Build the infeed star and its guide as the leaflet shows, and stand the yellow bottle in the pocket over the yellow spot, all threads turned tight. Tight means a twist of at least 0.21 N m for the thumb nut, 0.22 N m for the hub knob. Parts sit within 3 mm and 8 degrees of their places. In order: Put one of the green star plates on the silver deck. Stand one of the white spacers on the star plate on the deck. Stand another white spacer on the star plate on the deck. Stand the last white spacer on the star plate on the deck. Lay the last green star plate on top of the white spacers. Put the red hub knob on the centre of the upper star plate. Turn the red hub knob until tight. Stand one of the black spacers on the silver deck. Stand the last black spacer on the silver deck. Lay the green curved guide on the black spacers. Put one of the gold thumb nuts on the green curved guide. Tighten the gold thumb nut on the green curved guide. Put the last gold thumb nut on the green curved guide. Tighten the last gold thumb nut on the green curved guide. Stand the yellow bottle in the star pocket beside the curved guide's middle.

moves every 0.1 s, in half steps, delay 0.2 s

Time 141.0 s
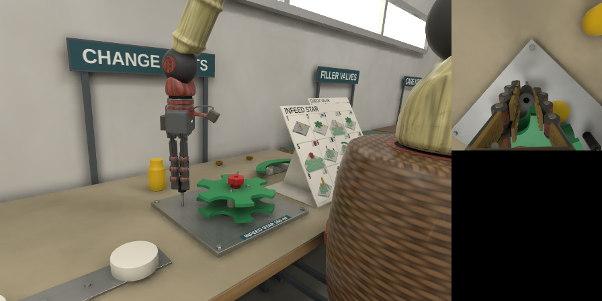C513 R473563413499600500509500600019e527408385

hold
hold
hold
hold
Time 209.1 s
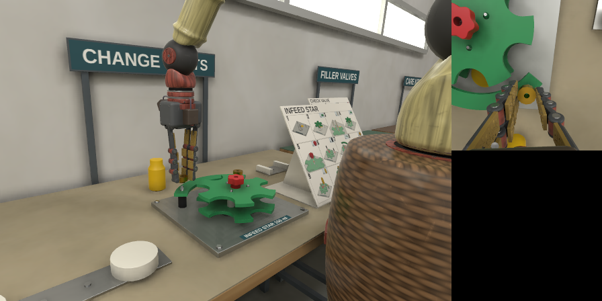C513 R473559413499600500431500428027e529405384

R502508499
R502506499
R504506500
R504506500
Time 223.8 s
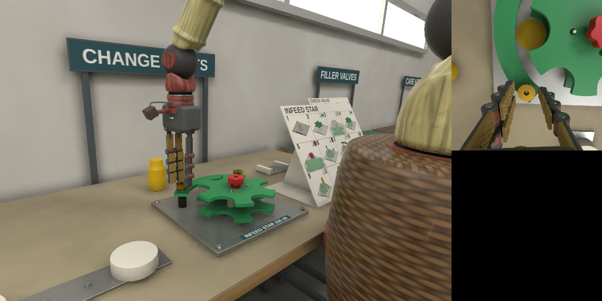C513 R473561413499600501577501436038e528406384

R503498501500392500500
R503496501500390500500
R503496501500390500500
R503496501500390500500
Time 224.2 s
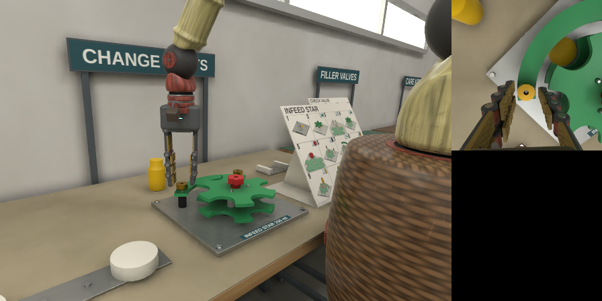C513 R473561412499600500600501507038e528406384

R503498501500390500500
R501498502500392500500
R503498501500392500500
R503496501500390500500
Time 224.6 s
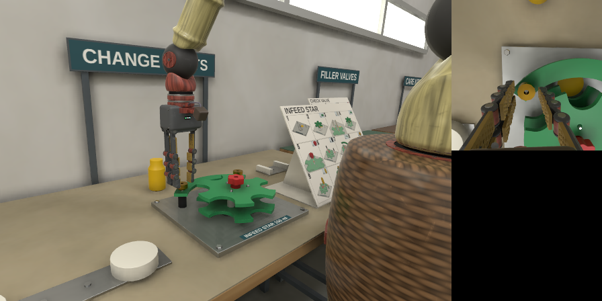C513 R473561413499600500565500576038e528406384

R503496501500390500500
R502496499501390502500
R502498499501390502500
R503498501500392500500
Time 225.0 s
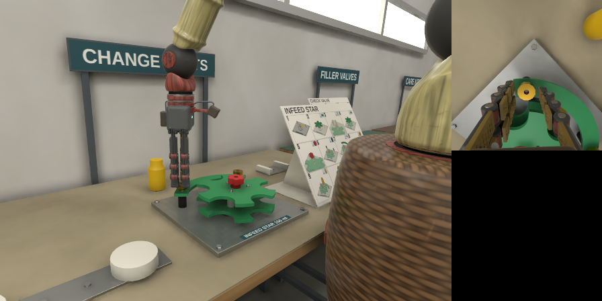C513 R473561413500600500494500600038e528406384

R503496501500392500500
R503496501500390500500
R503498501500390500500
R503498501500390500500
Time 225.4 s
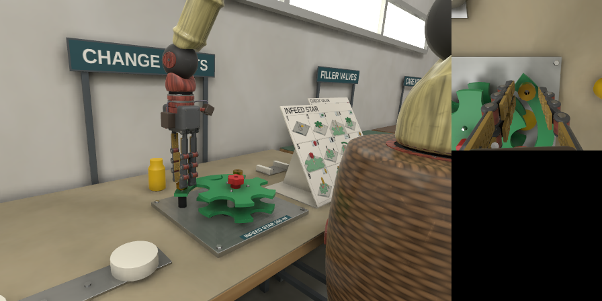C513 R473561413499600500426499567038e528406384

R503496501500392500500
R503498501500396500481
R502506499500418500500
R502514499500454500500
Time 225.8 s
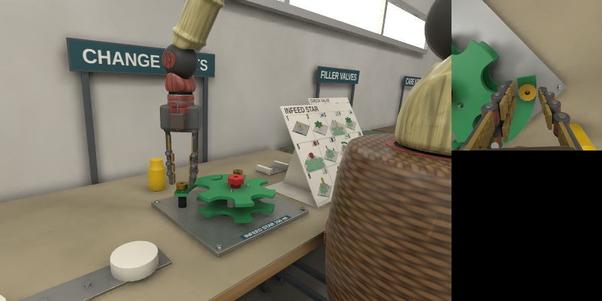C513 R473561413500600500400500496038e528406384

R503512501500518500500
R503504501499578503500
R503496501501610502500
R503496501500616500500
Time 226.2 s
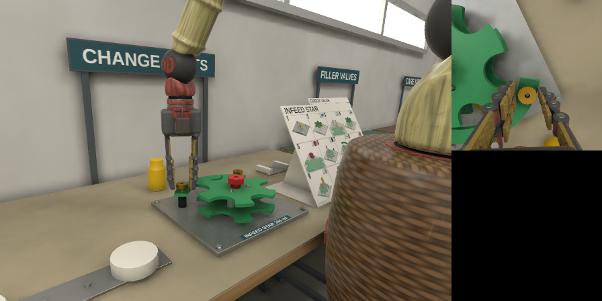C513 R473564413500600500402500482034e527408385

R504496500499616498500
R504496500500616500500
R504496500500616500500
R504496500500616500500
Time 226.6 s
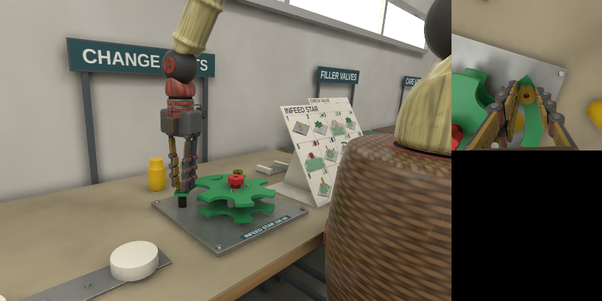C513 R473564413499600500420499560028e527408385

R504496500498616501500
R504496500498616501500
R504496500497616499500
R504496500499616498500
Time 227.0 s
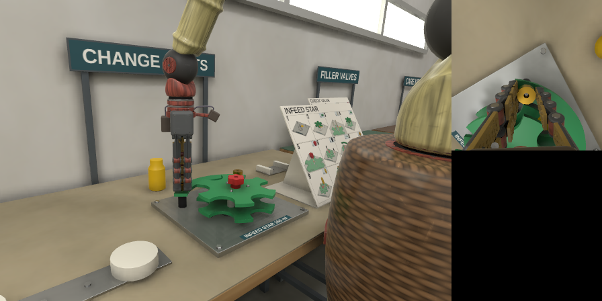C513 R473564413499600500489499599028e527408385

R504496500499616498500
R504496500500616500500
R504496500500616500500
R504496500500616500500
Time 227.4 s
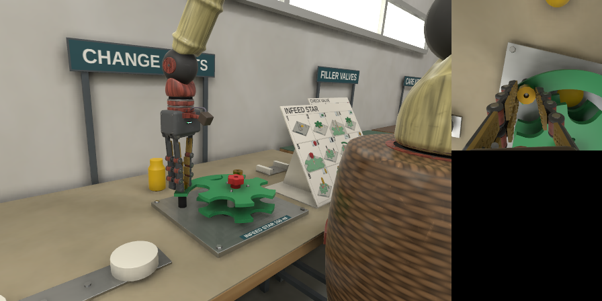C513 R473564413499600500565500576027e527408385

R503496501498616501500
R503496501498616501500
R503496501500616500500
R503496501500616500500
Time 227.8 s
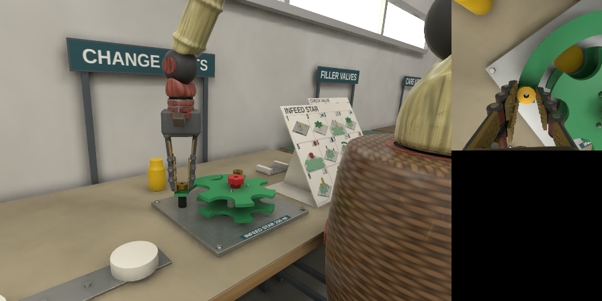C513 R473564413499600500600501504027e527408385

R503496501500616500500
R503496501500616500500
R503496501500616500500
R503496501500616500510
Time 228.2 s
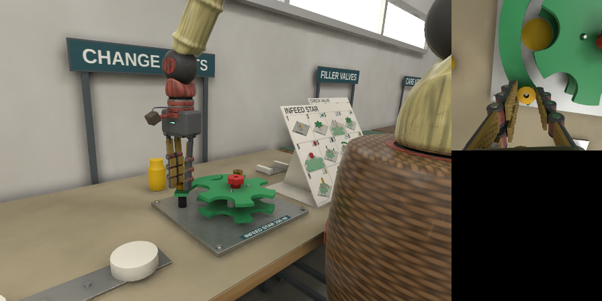C513 R473564412499600500571501429027e527408385

R504496502500616500500
R504496502500608500500
R504496502500570500500
R503496501500528500500
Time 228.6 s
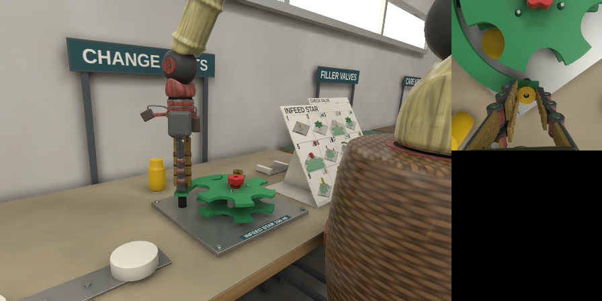C513 R473564413499600500497500400029e527408385

hold
R502498499
hold
hold
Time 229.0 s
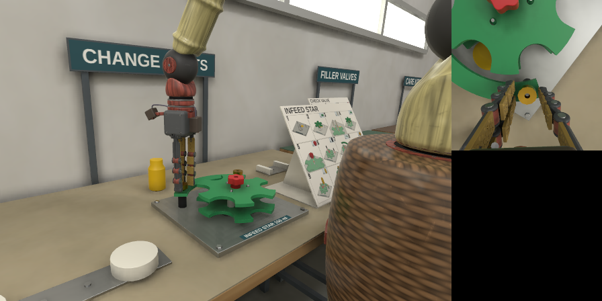C513 R473564413500600500475500403038e527408385

hold
R503486501498484501500
R503476501498464501500
R501478502500434500500
R504490500500408500500
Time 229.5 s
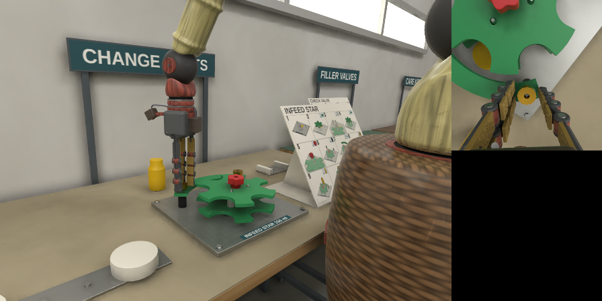C513 R473563413500600500479500402038e527408385

R502498499500394500500
R500498500500390500500
R503498501501390502500
R503496501501390502500
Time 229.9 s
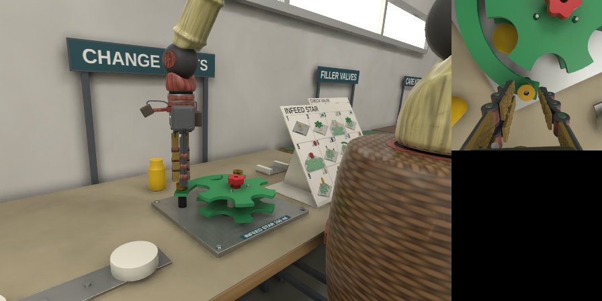C513 R473561413499600500527500404038e528406384

R504496500500390500500
R503496501500390500500
R503498501500392500500
R503498501500392500500
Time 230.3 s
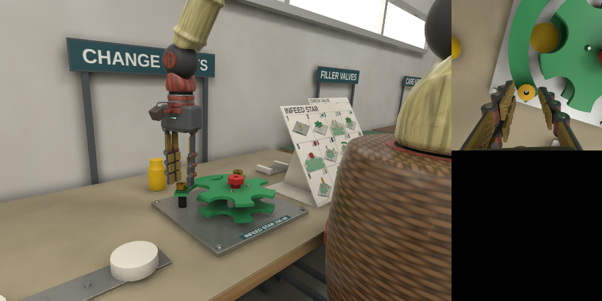C513 R473561412499600500592501460038e529406384

R503496501500390500500
R503496501500390500500
R503496501500390500500
R503498501500390500500
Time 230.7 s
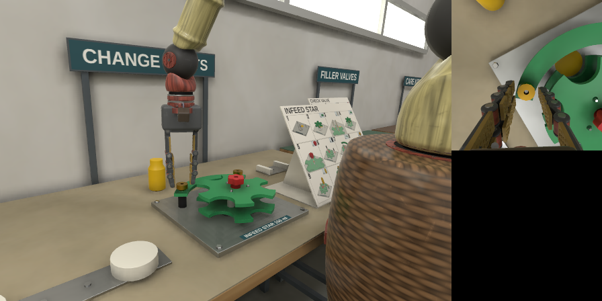C513 R473561413499600500594501535038e528406384

R501498502500390500500
R501498502500390500500
R502496499500390500500
R503496498500392500500
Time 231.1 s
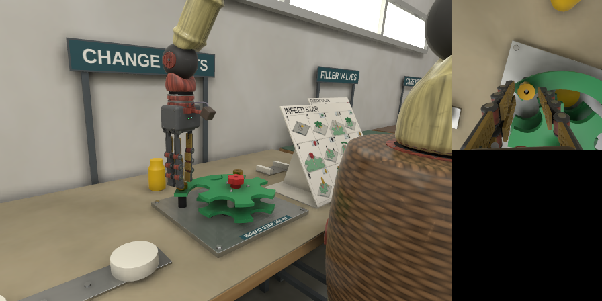C513 R473561413500600500541500591038e528406384

R503496501501392502500
R503498501499390503500
R503498501500390500500
R503498501500390500500
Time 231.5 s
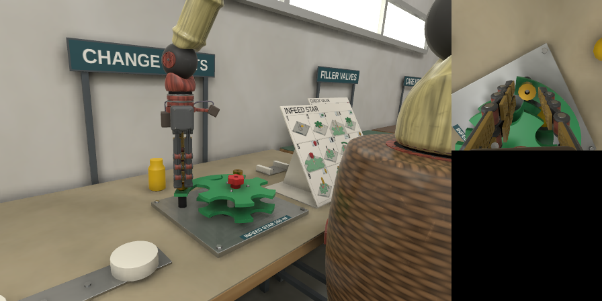C513 R473561413499600500466500594038e528406384

R501496502500390500500
R503496501500390500500
R503496501501390502500
R502498499501396502481
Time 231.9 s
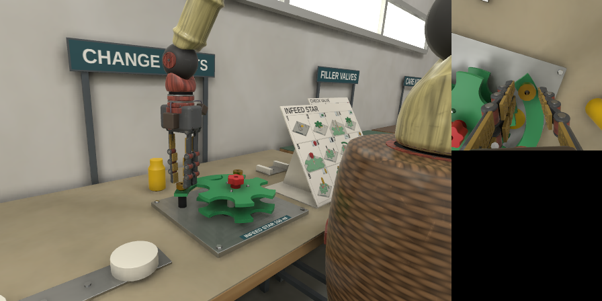C513 R473561413499600500410500543038e528406384

R502508499500418500500
R503516501500454500500
R503514501500520500500
R503504501500578500500
